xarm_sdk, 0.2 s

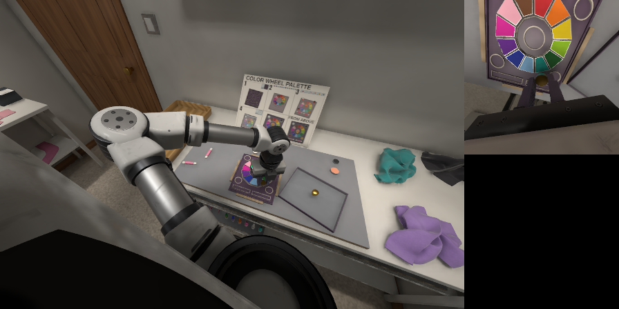R 582 75 832, 0 1 -100, 60 -80 0, 25. Base. Camera 239 36 1361, 59 30 -75, 46 -89 0
arm.set_servo_cartesian([582.2, 75.2, 831.8, -179.7, -0.3, 36.6])
arm.set_gripper_position(191)
base.move(0.0, 0.0, 0.0)

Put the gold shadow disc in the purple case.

arm.set_servo_cartesian([584.3, 49.7, 823.1, -179.9, -0.2, 36.6])
arm.set_gripper_position(146)
